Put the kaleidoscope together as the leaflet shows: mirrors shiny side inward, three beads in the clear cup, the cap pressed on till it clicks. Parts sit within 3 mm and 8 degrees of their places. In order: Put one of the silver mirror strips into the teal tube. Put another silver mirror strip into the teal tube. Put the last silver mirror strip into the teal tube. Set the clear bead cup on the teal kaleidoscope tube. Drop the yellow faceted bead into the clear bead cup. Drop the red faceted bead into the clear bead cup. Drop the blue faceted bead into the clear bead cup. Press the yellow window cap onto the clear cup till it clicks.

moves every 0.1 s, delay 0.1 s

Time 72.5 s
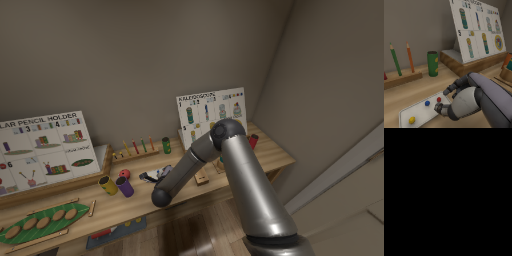C539 R460640338443571542559500581011t513522605i513556606m505536563r491534555e522557314 E481539

R480519497499491499500
R488511498
hold
hold
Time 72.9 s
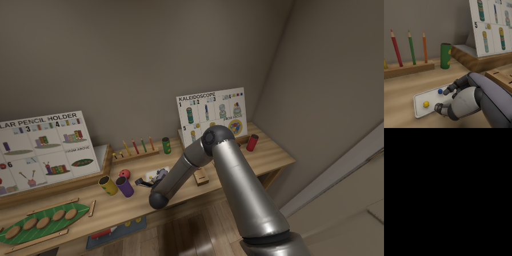C539 R454647338440572535550500586011t513522605i513556606m505536563r491534555e517562314 E481539

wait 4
R501499500
hold
hold
R500499499
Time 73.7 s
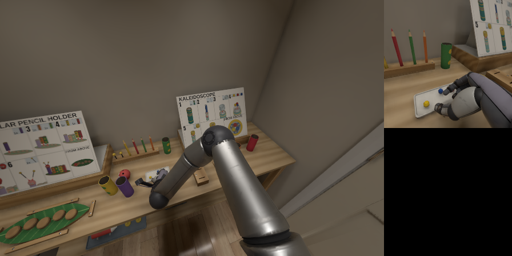C539 R454647338440572535550500586011t513522605i513556606m505536563r491534555e516562314 E481539

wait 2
R492504502
R484509505
R478515507
R478516508
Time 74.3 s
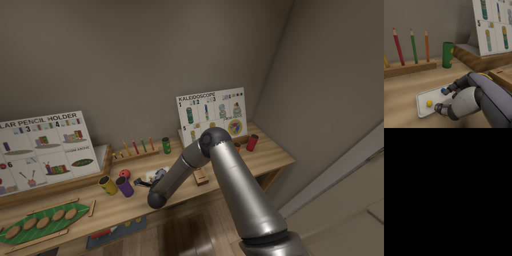C539 R451649339440572535550500586011t513522605i513556606m505536563r491534555e515564314 E481539

R483516506
R488514504
R494509502
hold
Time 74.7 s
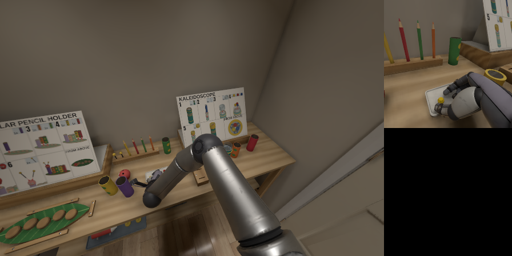C539 R446654341440572535550500586011t513522605i513556606m505536563r491534555e510569313 E481539

R499501500500500499500
Rt500505500i500495500
hold
R500500500500500500500t499505500i500494500
